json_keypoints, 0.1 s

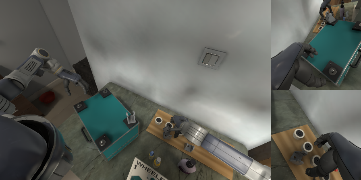R 469 -72 121, 0 0 -100, 96 29 0, 71, tips 15 4 125, 23 90 126, 6 90 126, -10 41 66, -21 39 60. L 406 496 274, -23 -13 -97, -51 86 0, 72, tips 15 -3 125, 24 -90 125, 7 -90 125, -10 -40 66, -22 -39 59. Base. Camera 107 30 780, 63 24 -74, 36 -93 0
{"right": {"points": [469.1, -71.9, 241.1, 425.9, -85.1, 120.9, 513.1, -58.4, 121.2], "thumb": [15.0, 3.5, 124.5], "index": [23.5, 89.6, 125.6], "middle": [6.4, 90.0, 125.6], "ring": [-9.7, 40.6, 66.2], "little": [-21.4, 38.9, 59.7]}, "left": {"points": [433.1, 511.3, 389.7, 382.6, 535.4, 274.1, 429.4, 456.2, 273.7], "thumb": [14.7, -3.0, 124.5], "index": [23.9, -90.0, 125.5], "middle": [6.6, -89.9, 125.1], "ring": [-10.0, -40.5, 65.8], "little": [-21.8, -38.9, 59.4]}, "base": [0.0, 0.0, 0.000]}

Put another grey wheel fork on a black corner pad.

{"right": {"points": [469.1, -71.4, 240.8, 426.0, -85.3, 120.6, 513.4, -58.7, 120.9], "thumb": [15.1, 3.3, 124.5], "index": [23.5, 89.9, 125.2], "middle": [5.9, 90.0, 125.2], "ring": [-9.8, 40.7, 65.4], "little": [-21.0, 39.0, 59.5]}, "left": {"points": [433.2, 511.3, 389.3, 382.7, 535.5, 273.6, 429.6, 456.2, 273.2], "thumb": [14.7, -2.5, 124.5], "index": [23.9, -90.2, 125.4], "middle": [6.5, -90.1, 125.1], "ring": [-10.0, -40.6, 65.7], "little": [-21.4, -39.4, 59.0]}}
